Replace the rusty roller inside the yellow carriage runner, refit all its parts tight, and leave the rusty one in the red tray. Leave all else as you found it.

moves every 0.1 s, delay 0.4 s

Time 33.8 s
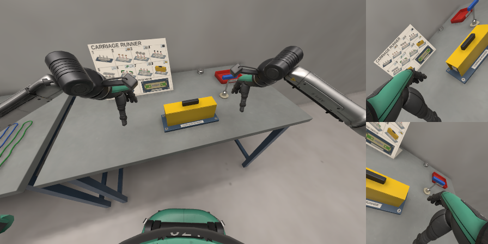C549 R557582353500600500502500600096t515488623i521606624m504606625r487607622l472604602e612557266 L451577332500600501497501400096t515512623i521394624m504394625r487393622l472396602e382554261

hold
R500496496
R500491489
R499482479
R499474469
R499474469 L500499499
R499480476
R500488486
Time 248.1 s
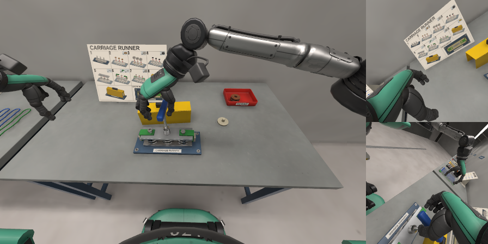C549 R482568317500600500401500483043t515519624i521576625m504578625r487578622l473580609e584526294 L399567325500600500513500401072t515497624i524410625m506410625r490460566l478461559e372532222

hold
R500500499500501500500t500498501i501500500m500499500r500498500l500498500e501495499
R499500500500503500500m500498500
R499500500500506499500i500498500
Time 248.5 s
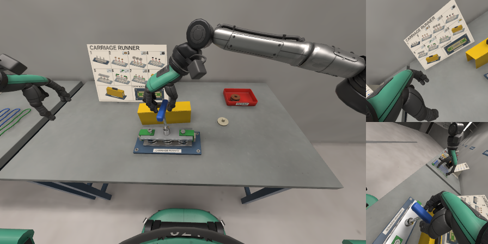C549 R484568323500600500400500495028t515528623i521569625m504573625r487575622l473577609e585526294 L399567325500600500513500401072t515497624i524410625m506410625r490460566l478461559e372532222

R498500499500509499500
R498499499500511500500
R499500499500509500500
R500500500500505500500t500504500i500496500m500496500r500495500l500496500
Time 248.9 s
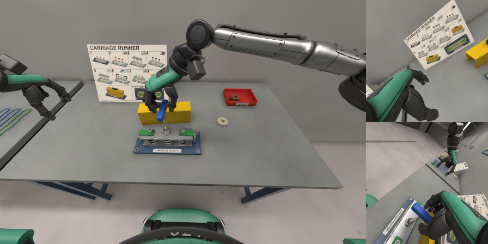C549 R484569323500600500400500497037t515521624i521573625m504573625r487574622l473576609e585524294 L399567325500600500513500401072t515497624i524410625m506410625r490460566l478461559e372532222

R500500500500502500500t500505500r500494500l500495500
Ri500496500m500495500
Rt500505499m500499500l500497500
Rt500501500m500499500l500499500
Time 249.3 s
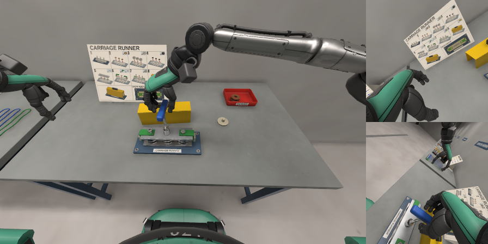C549 R483569323501600500401501512036t515521625i521572625m504572625r487573622l473575609e586522293 L399567325500600500513500401072t515497624i524410625m506410625r490460566l478461559e372532222

Rt500506499i500497500m500499500l500499500
Rt499499500i500499500m500499500r500498500l500499500
Rt499504500i500496500m500495500r500494500l500495500
Rt500503500i500495500l500495500
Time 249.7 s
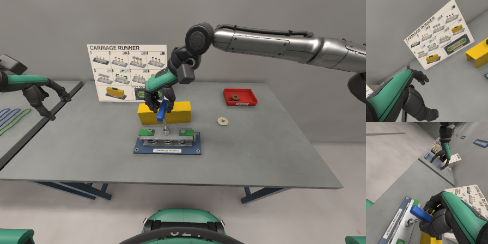C549 R483569323501600500401501513025t516527624i521567625m504568625r487567622l473570609e586522293 L399567325500600500513500401072t515497624i524410625m506410625r490460566l478461559e372532222

Rm500495500r500494500l500495500
Rt500499500i500495500m500495500r500494499l500495500
Ri500501500m500495500r500499499l500495500
Ri500501500m500495500l500495500
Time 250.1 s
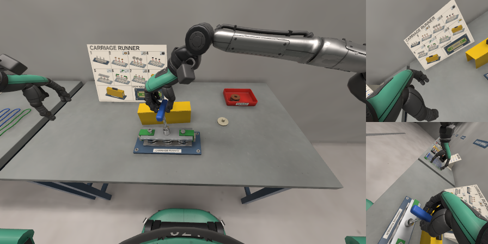C549 R483569323501600500401501513019t515530624i521564625m504564625r487563622l473566609e586522293 L399567325500600500513500401072t515497624i524410625m506410625r490460566l478461559e372532222

Rt500505499i500498499m500500499r500499500l500495500
Rt501516496i500491498m500497498r500499500
Rt502526491i500486495m501495497r500498499
R500500500500505500500t503529489i499485495m501492497r501496498
